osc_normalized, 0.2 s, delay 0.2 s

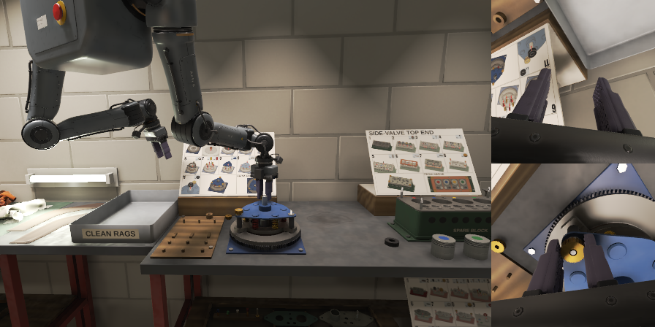R 471 -236 112, 0 1 -100, -5 -100 -1, 28. L 366 198 259, 32 -5 -95, 14 99 0, 52. Base. Camera -397 -722 419, 82 54 -18, 55 -84 -2

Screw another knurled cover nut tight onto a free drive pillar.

[0.000, 0.000, 0.000, 0.000, -0.007, -0.012, 0.10, 0.000, 0.000, 0.000, 0.000, 0.000, 0.000, -0.12, 0.000, 0.000, 0.000]
